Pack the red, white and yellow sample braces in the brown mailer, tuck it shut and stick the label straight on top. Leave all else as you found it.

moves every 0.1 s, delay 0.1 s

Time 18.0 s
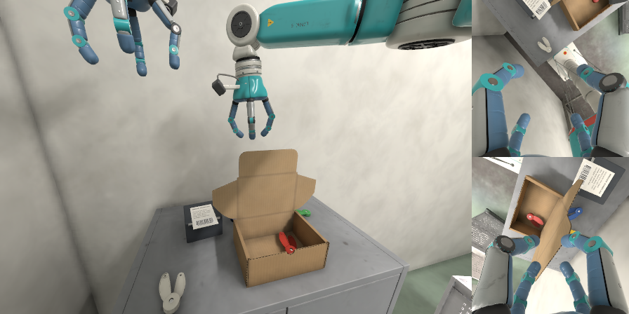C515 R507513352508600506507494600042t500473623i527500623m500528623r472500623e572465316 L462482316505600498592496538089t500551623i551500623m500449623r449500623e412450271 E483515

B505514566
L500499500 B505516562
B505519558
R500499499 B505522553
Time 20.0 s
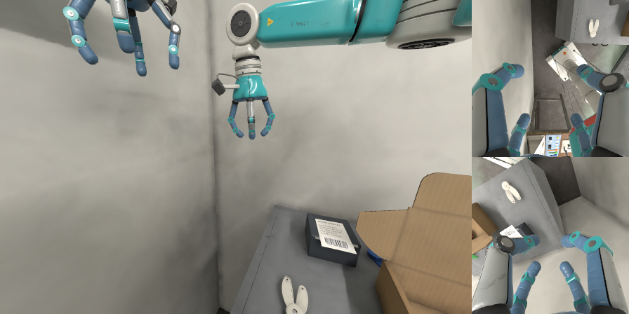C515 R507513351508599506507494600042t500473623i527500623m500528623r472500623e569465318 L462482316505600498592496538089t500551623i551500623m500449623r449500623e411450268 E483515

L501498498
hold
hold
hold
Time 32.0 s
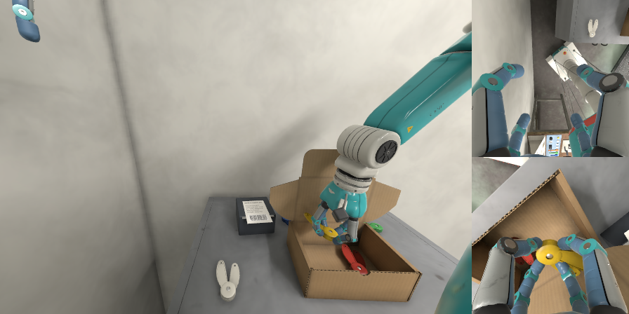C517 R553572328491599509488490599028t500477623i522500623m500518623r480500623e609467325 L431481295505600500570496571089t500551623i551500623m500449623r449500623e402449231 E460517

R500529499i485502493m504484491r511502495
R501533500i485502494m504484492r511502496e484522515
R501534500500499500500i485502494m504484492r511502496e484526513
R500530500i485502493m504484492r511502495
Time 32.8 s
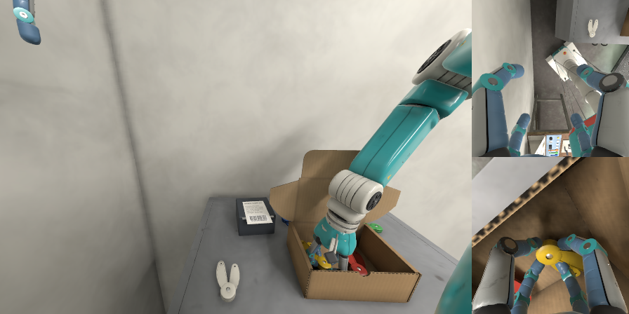C517 R553596328491599508488490599028t500477623i522500623m500518623r480500623e601484332 L431481295505600500570496571089t500551623i551500623m500449623r449500623e402450231 E460517

Ri485502493m504484492r510502495
R501500500i485502493m504484492r510502495
Rt501508497i485502494m505484493r510502496
Ri485502493m505484492r510502496
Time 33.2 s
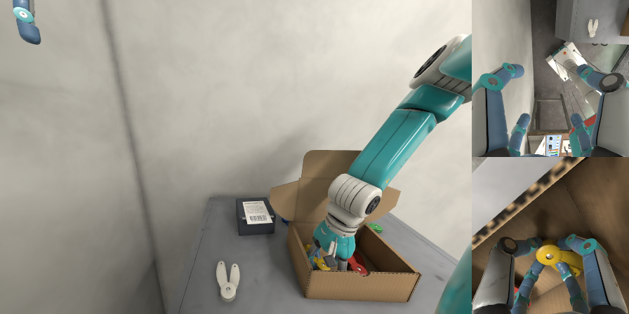C517 R553598328491599509488490599028t500477623i522500623m500518623r480500622e600486333 L431481295505600500570496571089t500551623i551500623m500449623r449500623e402450231 E460517

Rt500504498i492501497m502492496r505501498
Rt500499500i499500500m500499500r501500500
Rt500499500i501500500m500501500r499500500
Rt500497500i502500500m500503500r497500500
Rt500496500i503500500m500504500r496500500
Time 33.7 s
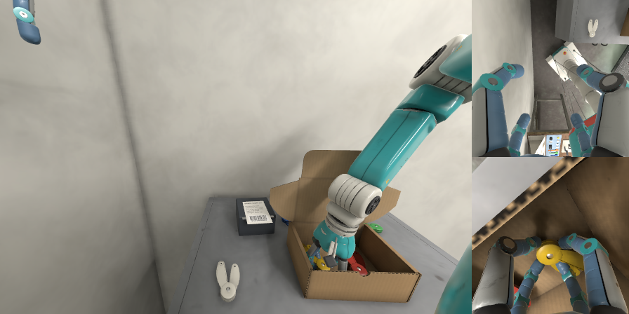C517 R553598328491599509488490599031t500475623i524500624m500520623r479500623e600486333 L431481295505600500570496571089t500551623i551500623m500449623r449500623e402450231 E460517

hold
Rt500501500i502500499
Rt500501500m500504500r497500500
R500494499i501500500m500504500r497500500
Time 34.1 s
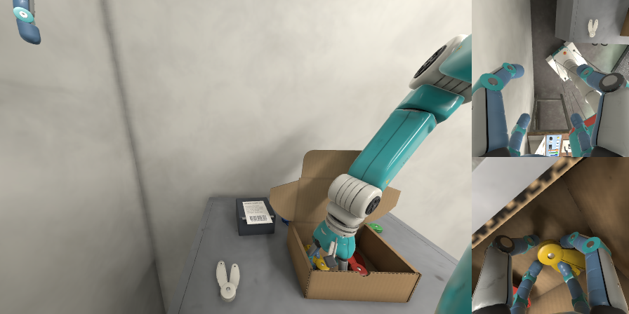C517 R553598328491599509488490599037t500473623i526500623m500523623r476500623e600486333 L431481295505600500570496571089t500551623i551500623m500449623r449500623e402450231 E460517

R500487499t500499500i501500500
R501478500
R502470500m500501500
R503466500
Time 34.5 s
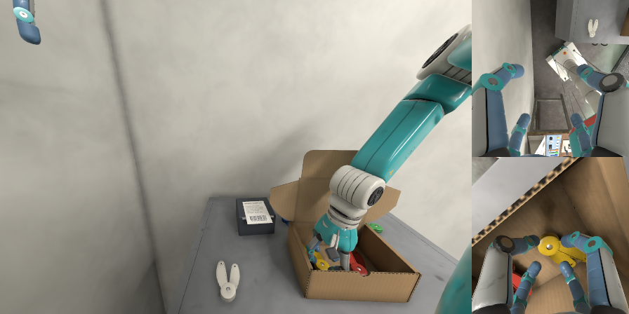C517 R553591328491599509488490599041t500473623i527500623m500527623r473500623e602482332 L431481295505600500570496571089t500551623i551500623m500449623r449500623e402450231 E460517

R504465500
R504469500
R503477500r499500500
R501486500
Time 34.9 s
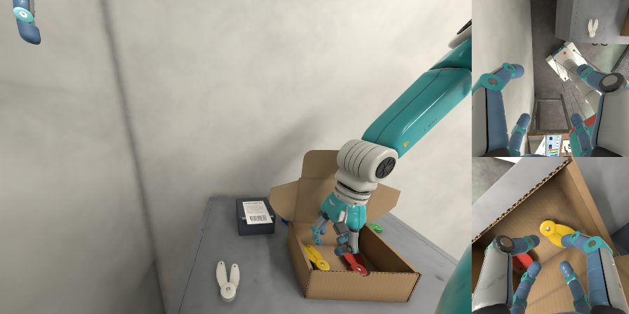C517 R555577328491599509487490599041t500472623i527500623m500527623r473500623e607471327 L431481295505600500570496571089t500551623i551500623m500449623r449500623e402450231 E460517

R501493500
hold
R500499499
hold
R495498498t500491500i509500500m500509499r491500500
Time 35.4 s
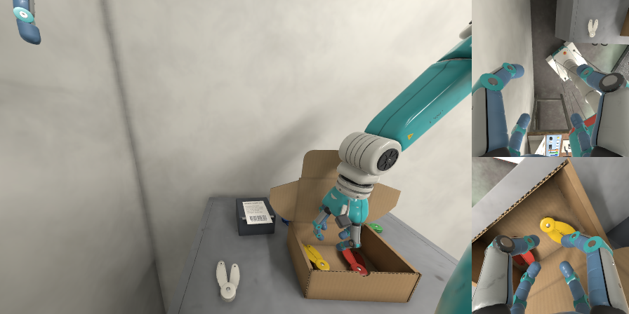C517 R555575329491599509487490599041t500472623i527500623m500527623r472500623e609468325 L431481295505600500570496571089t500551623i551500623m500449623r449500623e402450231 E460517

R486497496500501499500t500483500i518500500m500518499r483500500
R473496493499502498500t500478500i523500500m500523500r478500500
R460495491497502497500r483500500e470515524
R450494490494503494500e453517531
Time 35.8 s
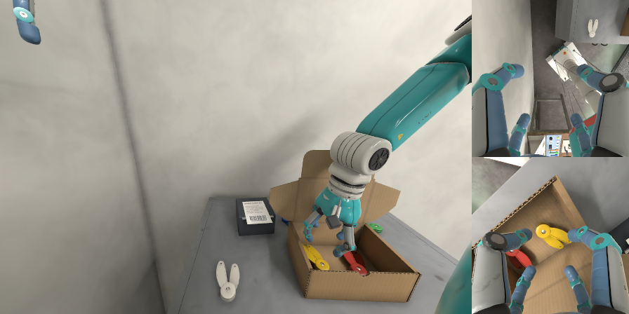C517 R549574327493599508489491599071t500457623i542500623m500542623r458500623e605471329 L431481295505600500570496571089t500551623i551500623m500449623r449500623e402450231 E460517

R443494489490504490500t500497500
R439495489490508489500
R438498488494513490500
R440500486501516495500
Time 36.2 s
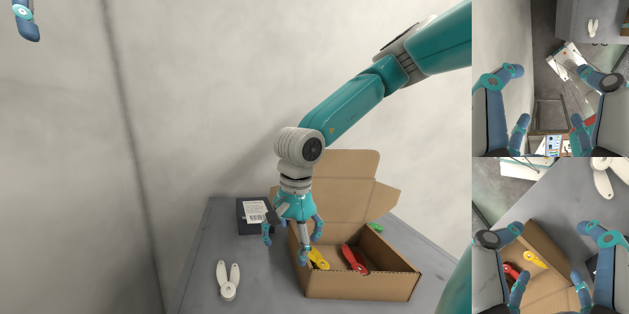C517 R525572322506600496496504600089t500449623i551500623m500551623r449500623e580479342 L431481295505600500570496571089t500551623i551500623m500449623r449500623e402449231 E460517

R442502484509518502500e441518505
R449504484513517506500
R459506485511513506500
R473510489507509505500
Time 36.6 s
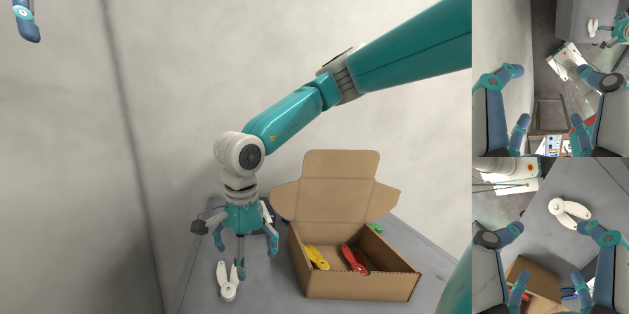C517 R500574316506600503521496598089t500448623i551500623m500551623r449500623e554487345 L431481295505600500570496571089t500551623i551500623m500449623r449500623e402449231 E460517

R489515496
R499514499
R501507500
hold
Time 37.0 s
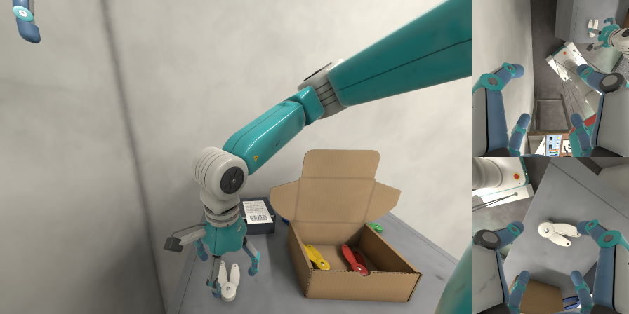C517 R493579313503600509529491595089t500448623i551500623m500551623r449500623e547494343 L431481295505600500570496571089t500551623i551500623m500449623r449500623e402449231 E460517

hold
hold
hold
hold
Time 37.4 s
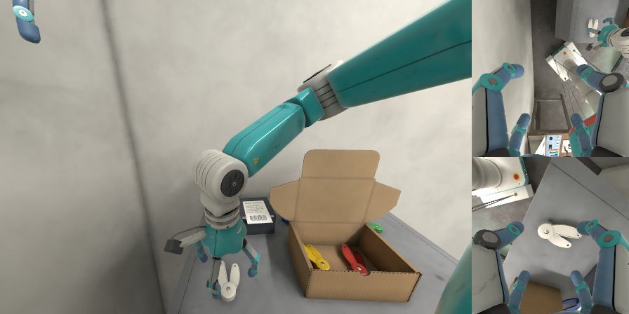C517 R493580313502600509529491595089t500448623i551500623m500551623r449500623e547494343 L431481295505600500570496571089t500551623i551500623m500449623r449500623e402449231 E460517

R501498498
hold
R501499499
hold
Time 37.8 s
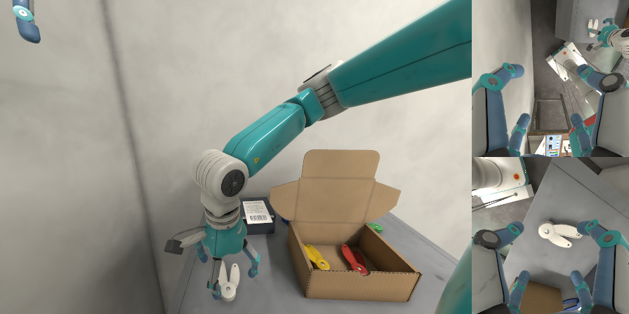C517 R493580313502600509529491595089t500448623i551500623m500551623r449500623e547494343 L431481295505600500570496571089t500551623i551500623m500449623r449500623e402449231 E460517

hold
R502506500500499500500t500506500i495500500m500496500r505500500
R503515500500497500500m500495500
R504523500500495500500i495500500r505500500
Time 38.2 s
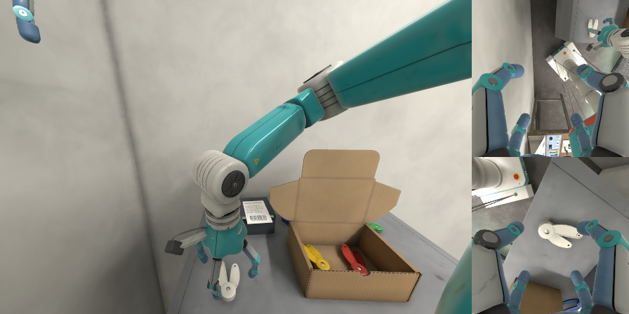C517 R493581313502600508528491595088t500450623i551500623m500551623r449500623e547495343 L431481295505600500570496571089t500551623i551500623m500449623r449500623e402449231 E460517

R504527501500494500500t500503500i495500500m500495500r505500500
R503527501500494500500t500504500i495500500m500495500r505500500
R501522500500495500500t500504500i495500500m500495500r505500500
R501517499500497500500t500505500i495500500m500495500r505500500
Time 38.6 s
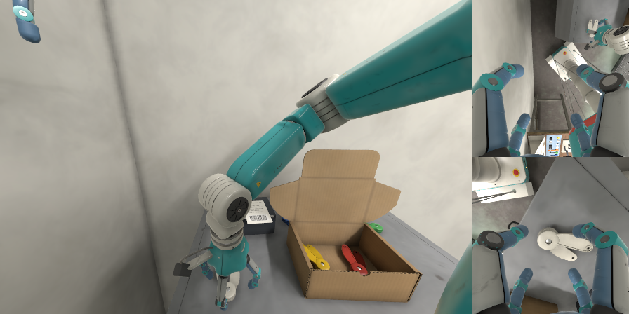C517 R494593314502600508520491597076t500456623i545500623m500545623r456500623e547501341 L431481295505600500570496571089t500551623i551500623m500449623r449500623e402449231 E460517

R501512499t500505500i495500500m500495500r505500500
R501506499t500505500i495500500m500495500r505500500
Rt500505500i495500500m500495500r505500500
Rt500504500i495500500m500495500r505500500
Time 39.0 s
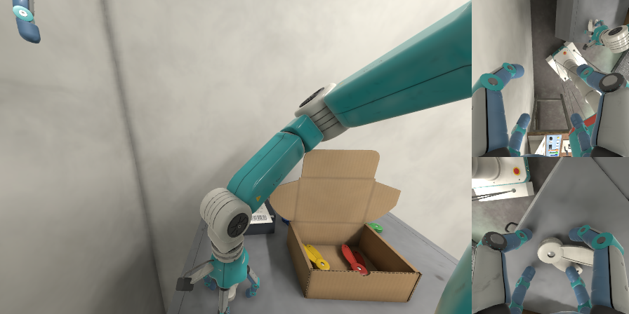C517 R494598313502600508518492598065t500461623i539500623m500539623r461500623e546505340 L431481295505600500570496571089t500551623i551500623m500449623r449500623e402449231 E460517

Rt500504500i495500500m500495500r505500500
Rt500504500i495500500m500495500r505500500
Rt500504500i495500500m500495500r505500500
Rt500504500i495500500m500495500r505500500
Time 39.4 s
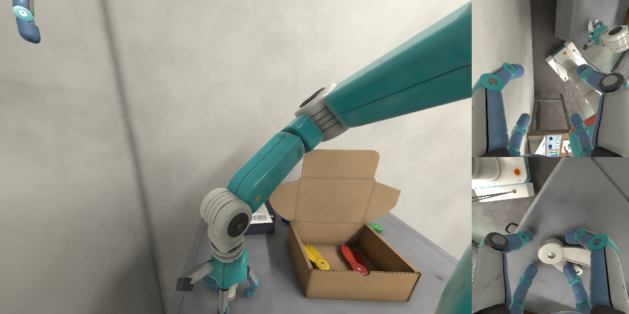C517 R494598313501600507518492598057t500464623i534500623m500534623r466500623e546505340 L431481295505600500570496571089t500551623i551500623m500449623r449500623e402449231 E460517

Rt500504500i495500500m500495500r505500500
Rt500504500i495500500m500495500r505500500
Rt500504500i495500500m500495500r505500500
Rt500504500i495500500m500495500r505500500
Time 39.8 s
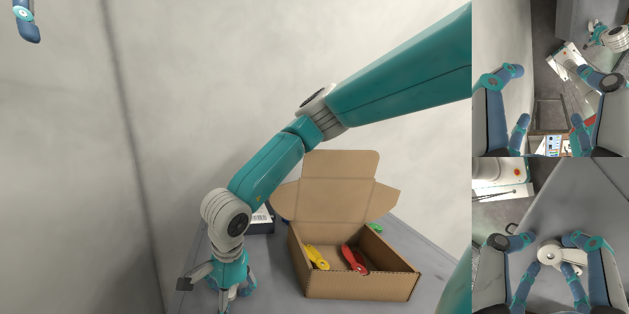C517 R494598313501600508518492598048t500466623i528500623m500528623r472500623e546505340 L431481295505600500570496571089t500551623i551500623m500449623r449500623e402449231 E460517

Rt500504500i495500500m500494500r505500500
Rt500504500i495500500m500494500r505500500
Rt500504500i499500500m500494500r501500500
Rt500504501i500500499m500494500
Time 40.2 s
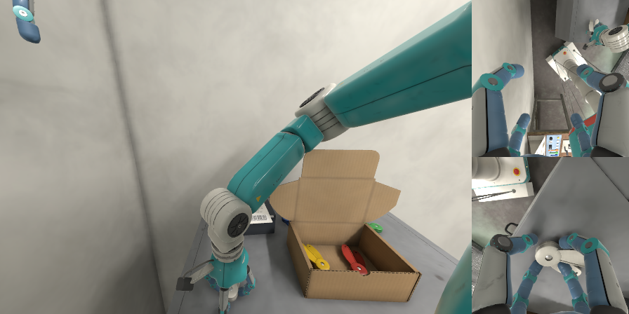C517 R494598313502600508518492598039t500470623i524500624m500523623r477500623e546505340 L431481295505600500570496571089t500551623i551500623m500449623r449500623e402449231 E460517

Rt500504501m500494500r499500500
Rt500505501m500494500
R501501500t500501500m500494500
Rt500503499i497500499m500496498r504500499
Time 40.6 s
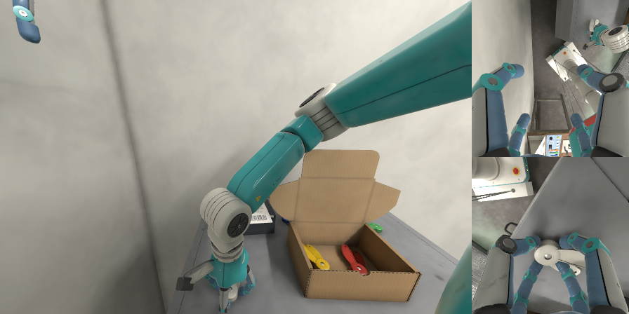C517 R494598313502600508518491598031t500474624i525500623m500519624r476500624e546505340 L431481295505600500570496571089t500551623i551500623m500449623r449500623e402449231 E460517

Rt500507497i491500497m500490495r510500496
Rt500512495i485500494m500486492r515500493
Rt500512495i484500494m500484492r515500494
Ri486500494r513500494
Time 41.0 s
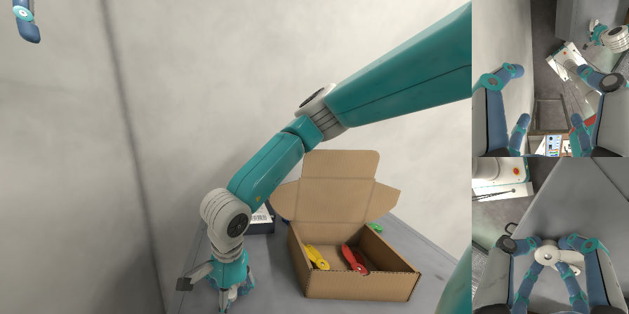C517 R494598313502600508518492598029t500475623i523500623m500518623r479500622e546505340 L431481295505600500570496571089t500551623i551500623m500449623r449500623e402449231 E460517

Rr513500495
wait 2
R502491501
R503480501
R509469502499501500500t500509496i490500496m500487494r511500495
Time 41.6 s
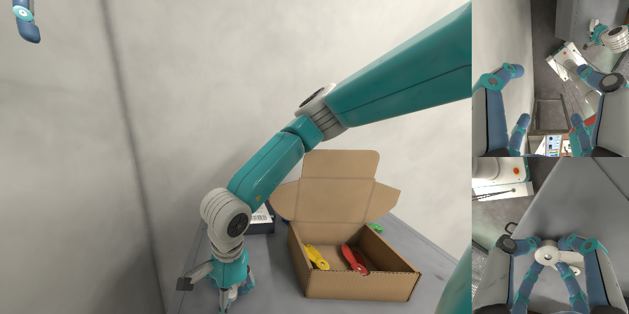C517 R495597313502600508518491598029t500475623i522500622m500518623r479500623e546504340 L431481295505600500570496571089t500551623i551500623m500449623r449500623e402449231 E460517

R519463503497502500500t500508497i493500497m500489495r509500496e522470510
R531459505494502499500
R542459506493502499500i492500497
R549463505493503499500t500510497i490500496m500487494r511500495
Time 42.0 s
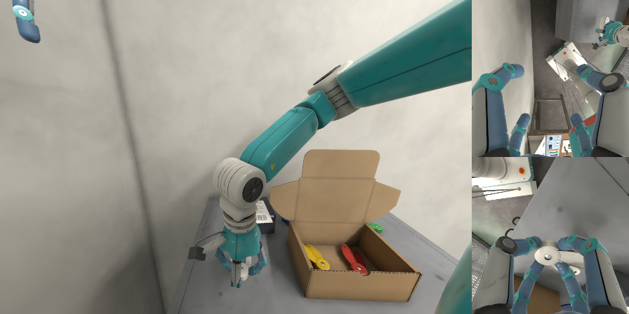C517 R502582315503600504520496598029t500475623i522500622m500518623r479500623e556492344 L431481295505600500570496571089t500551623i551500623m500449623r449500623e402449231 E460517

R554470503494504498500t500511496i488500495m500485493r513500494
R557477503497506498500
R559482505501507499500
R559486508504507499500t500508497i492500497m500489495r509500496
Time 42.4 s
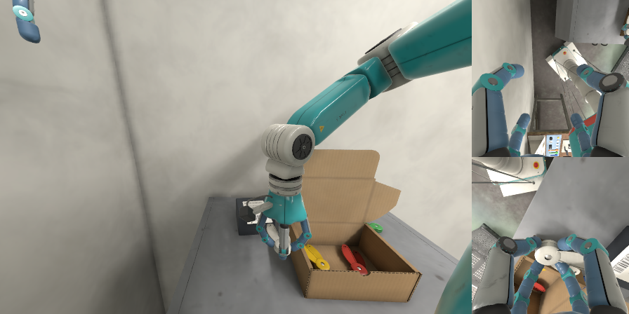C517 R525569318504600496526503597029t500475623i522500622m500518623r479500623e581478341 L431481295505600500570496571089t500551623i551500623m500449623r449500623e402449231 E460517

R559489510506507500500
R557491512506506500500
R552494514506505500500
R541500512505503500500
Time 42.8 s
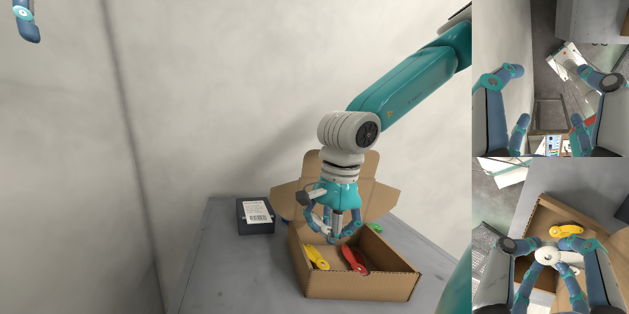C517 R550565323504600503535496593029t500475623i522500622m500518623r479500623e606466327 L431481295505600500570496571089t500551623i551500623m500449623r449500623e402449231 E460517

R528506509503502500500
R514513506
R505517502
R500511499
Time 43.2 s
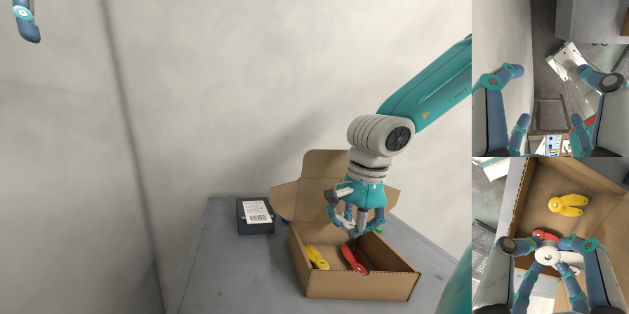C517 R563567327504600508539491592029t500475623i522500622m500518623r479500623e613462320 L431481295505600500570496571089t500551623i551500623m500449623r449500623e402449231 E460517

R500503499
hold
hold
R500507500
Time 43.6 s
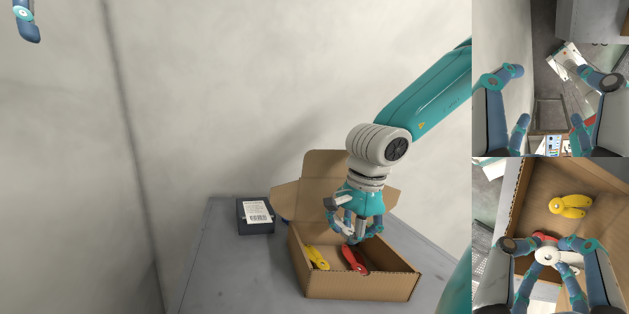C517 R564571327504600508539491592029t500475623i522500622m500518623r479500623e612464322 L431481295505600500570496571089t500551623i551500623m500449623r449500623e402449231 E460517

R499516501
R499525501
R500532501e485521517
R500534501e482524517
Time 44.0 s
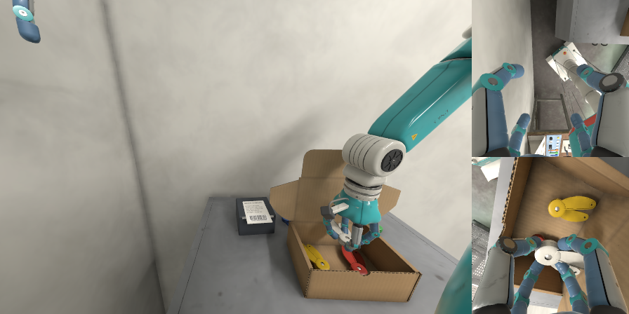C517 R563578327504600508539491592029t500475623i522500622m500518623r479500623e609469325 L431481295505600500570496571089t500551623i551500623m500449623r449500623e402449231 E460517

R500532501
R500526500
R500520500
R501514499
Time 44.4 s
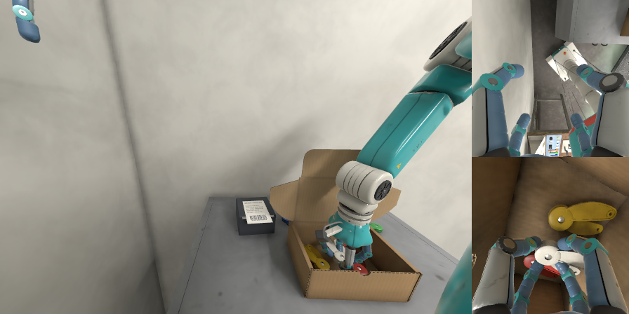C517 R563592328504600508539491592029t500475623i522500622m500518623r479500623e602479331 L431481295505600500570496571089t500551623i551500623m500449623r449500623e402449231 E460517

R501510499
R500505499
hold
Rm500490496
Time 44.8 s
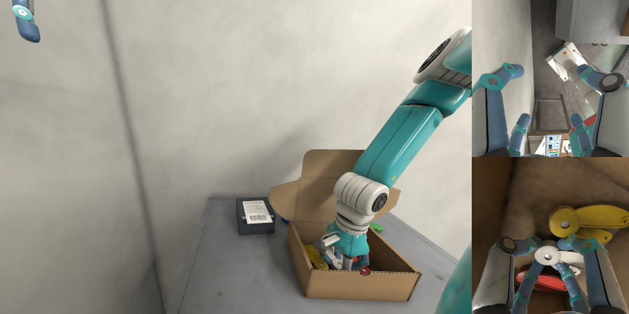C517 R563597328504600508539491592029t500475623i522500622m500518623r479500623e601483332 L431481295505600500570496571089t500551623i551500623m500449623r449500623e402449231 E460517

hold
Rt500506498i494500498m500492497r507500497
Rt500502499i498500499m500497499r502500499
Rt500499500i501500500m500501500r499500500
Rt500498500i502500500m500502500r498500500
Rt500497500i503500500m500503500r497500500
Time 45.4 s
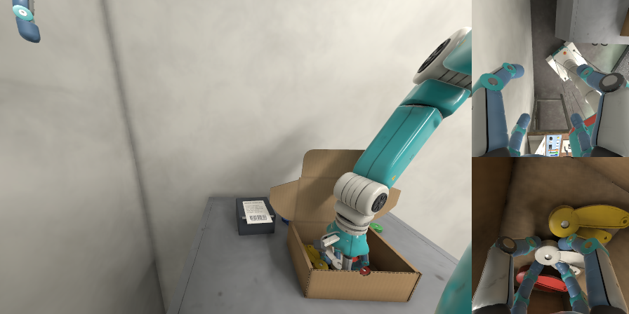C517 R563597328504600508539491592031t500474623i523500623m500519623r478500623e601483332 L431481295505600500570496571089t500551623i551500623m500449623r449500623e402449231 E460517

hold
Rt500499500
Rt500501500
R501497500
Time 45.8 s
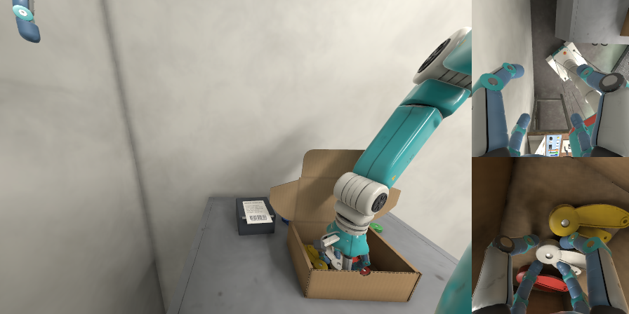C517 R563597328504600508539491592036t500472623i526500623m500521623r475500623e601483332 L431481295505600500570496571089t500551623i551500623m500449623r449500623e402449231 E460517

R501489500
R500478499m500501500r499500500
R500465499m500505500r498500500
R500456499500501500500i501500500m500506500
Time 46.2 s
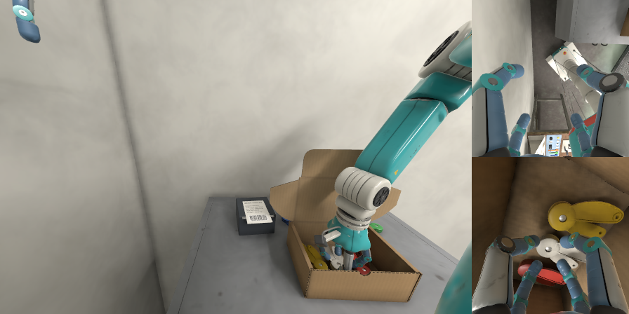C517 R563592328504600508539491592035t500473623i526500623m500522623r475500623e602479331 L431481295505600500570496571089t500551623i551500623m500449623r449500623e402449231 E460517

R500458499500502500500r498500500
R499464500499505501500
R494470499496516502500i501500500
R486473497493528504500t500499500
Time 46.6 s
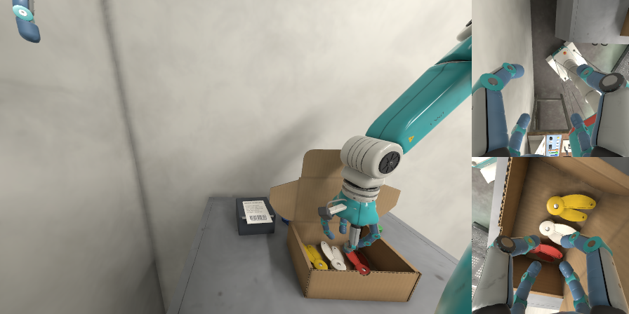C517 R563575328504600507542492590041t500473623i527500623m500527623r473500623e609467325 L431481295505600500570496571089t500551623i551500623m500449623r449500623e402449231 E460517

R476471496490536503500
R468466496487541501500
R462462495486544499500
R460460495486544497500
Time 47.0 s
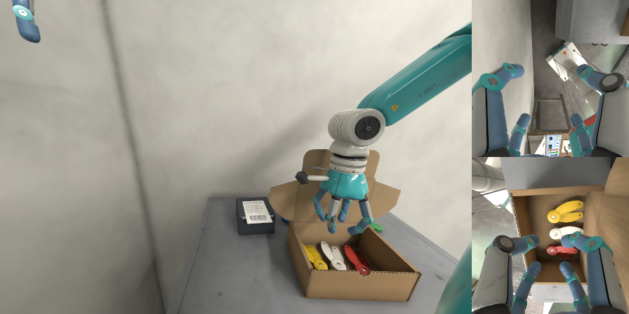C517 R553562326500600492581505558042t500472623i527500623m500528623r473500623e609463323 L431481295505600500570496571089t500551623i551500623m500449623r449500623e402449231 E460517

R459457496487544496500e484493511
R458455496488545495500
R459454497488545494500
R461454498489546494500
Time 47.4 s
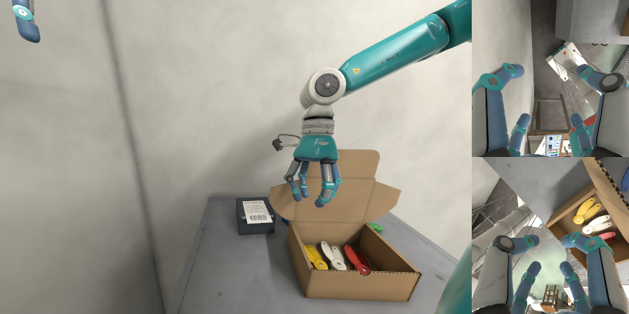C517 R535544324494597475600505494042t500472623i527500623m500528623r473500623e603460328 L431481295505600500570496571089t500551623i551500623m500449623r449500623e402449231 E460517

R462454499489546494500
R464455499489545495500
R465455500489545495500
R468457502488545495500e490488502
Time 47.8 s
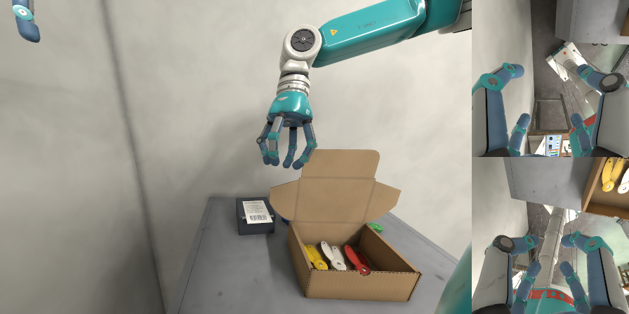C517 R518524323482592466573490433042t500472623i527500623m500528623r473500623e598457331 L431481295505600500570496571089t500551623i551500623m500449623r449500623e402449231 E460517

R472461503488541495500
R477466504488535496500
R483473503490526497500
R489481503493517498500
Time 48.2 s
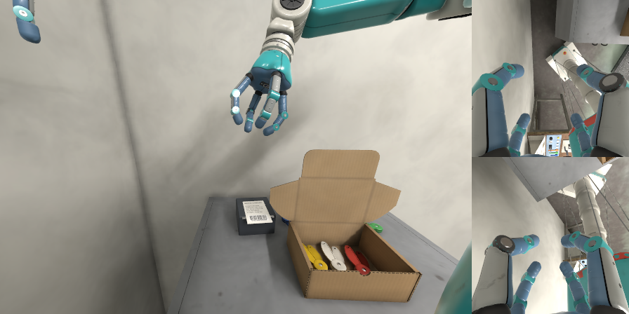C517 R505507325468588466521471406042t500472623i527500623m500528623r473500623e594453331 L431481295505600500570496571089t500551623i551500623m500449623r449500623e402449231 E460517

R494490501496508499500
hold
hold
R501499500500500500500
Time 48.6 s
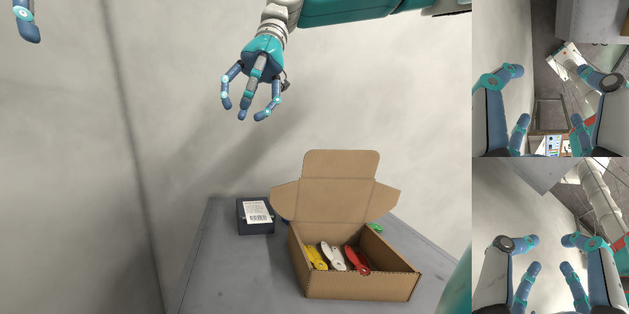C517 R501502325464586465506464407042t500472623i527500623m500528623r473500623e592452332 L431481295505600500570496571089t500551623i551500623m500449623r449500623e402449231 E460517

hold
B500500499
B500500490
B500500474
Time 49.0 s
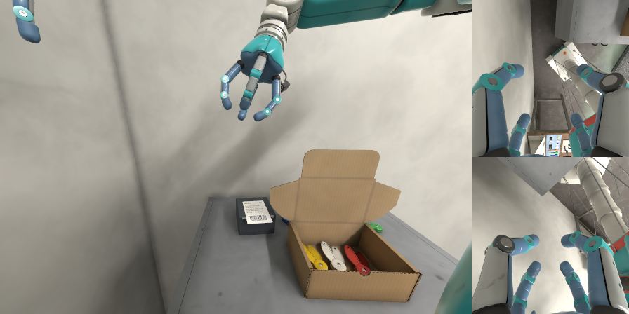C517 R501502326464586465506464407042t500472623i527500623m500528623r473500623e592452332 L431481295505600500570496571089t500551623i551500623m500449623r449500623e402449231 E460517

R503498499 L502498499 B500500456
B500498445
R502499499 L502499500 B500496441
B500494442
